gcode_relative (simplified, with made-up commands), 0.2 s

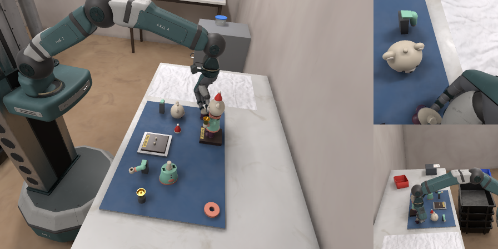R 686 66 44, 38 -47 -80, -50 62 -60, 10, tips 15 29 124, 15 65 125, 6 43 74. Camera 733 -616 554, -12 74 -66, 97 23 7

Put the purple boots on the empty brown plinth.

G91 G1 X0.0 Y0.0 Z0.0 A0.0 B0.0 C0.0 S6.1
M100 (thumb) 1.2 -1.1 0.1
M100 (index) 0.1 -3.1 0.3
